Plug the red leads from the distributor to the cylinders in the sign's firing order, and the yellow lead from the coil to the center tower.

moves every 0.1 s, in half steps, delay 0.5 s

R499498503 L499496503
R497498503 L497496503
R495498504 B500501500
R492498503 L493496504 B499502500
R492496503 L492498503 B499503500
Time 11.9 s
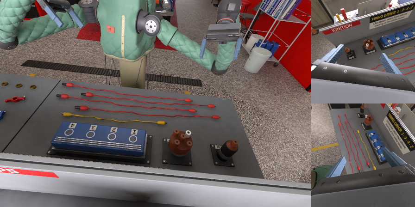C546 R423567415564565459475467409110e297613467 L566569379477556421416530545110e627638483

R491496503 L488496502 B499504500
R485498501 L485496501 B498506500
R484500501 L484496501 B498507500
R482498502 L482496504 B498507500
R479498501 L480496503 B497508500
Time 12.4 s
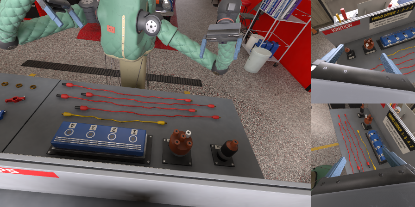C546 R423567415564565459475467409110e298613468 L566569380477556421416530545110e628637483

R477498501 L478496503 B496510500
R478496503 L478496503 B496511500
R478496503 L477496501 B497511500
R475498502 L475496500 B497511500
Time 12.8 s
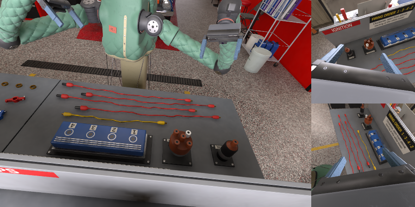C546 R423567415564565459475467409110e299614470 L566569379477556421416530545110e632635482

R469498502 L469496502 B496512500
R469496502 L470496504 B495513500
R472498499 L473500501 B495514501
R477502495 L475506494 B495516501
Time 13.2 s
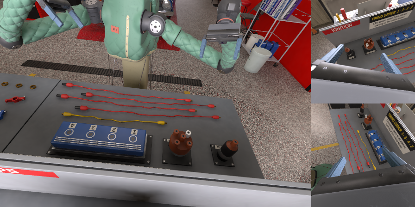C546 R423567415564565459475467409110e301615473 L566569380477556421416530545110e637632482

R477502493 L477506493 B495516501
R473500496 L473504496 B495515500
R469496502 L470494504 B496514499
R461494509 L461488509 B495515499
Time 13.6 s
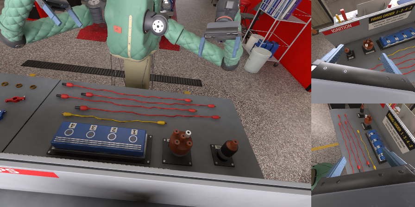C546 R421567416565564459475467409110e304616477 L565568381477556420416530545110e644627482

R457494510 L459488510 B495516500
R462494507 L463494508 B495516500
R468498500 L469498502 B495516501
R468500498 L468500498 B494516501
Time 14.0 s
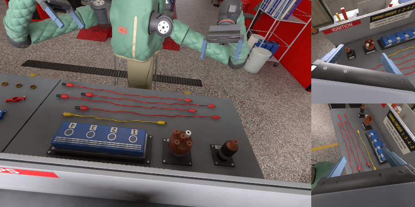C546 R423568413564565459475467409110e307617481 L567570378477557421416529545110e653620482

R466498501 L466496501 B494516500
R463496504 L463494504 B495516500
R463498504 L463494504 B495516500
R466498501 L467498503 B495516500
